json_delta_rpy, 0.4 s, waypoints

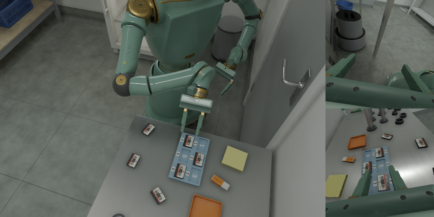R 600 -275 879, 61 -57 -56, -68 -73 0, 43. L 318 61 665, 24 -83 -51, -95 -30 4, 110. Camera 959 -561 1610, -54 27 -80, 46 89 -1

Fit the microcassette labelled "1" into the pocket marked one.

{"right": {"position": {"x": -0.4, "y": 1.1, "z": -29.8}, "rotation": {"roll": 0.0, "pitch": 0.0, "yaw": -2.0}}, "left": {"position": {"x": -0.2, "y": -0.1, "z": 0.0}, "rotation": {"roll": 0.0, "pitch": -0.1, "yaw": 0.0}}}
